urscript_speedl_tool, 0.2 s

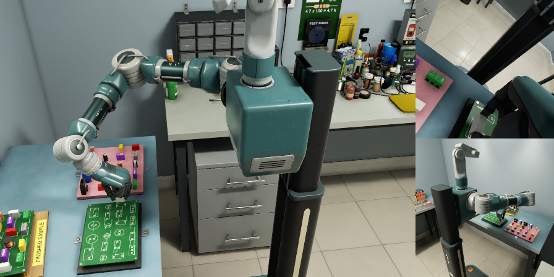R -265 836 918, 0 100 0, 99 0 13, 10, tips 15 29 124, 15 64 125, 6 45 63, -10 43 56, -22 42 51. Base. Camera 885, 0 56 83, 100 0 0

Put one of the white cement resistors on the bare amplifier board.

speedl(in_tool([-0.003, 0.006, 0.007, 0.00, 0.00, 0.00]), a=5)
rq_move(255)
set_thumb([0.000, 0.000, 0.000])
set_index([0.000, 0.000, 0.000])
set_middle([0.000, 0.000, 0.000])
set_ring([0.000, 0.000, 0.000])
set_little([0.000, 0.000, 0.000])
set_base([0.000, 0.000, 0.00])
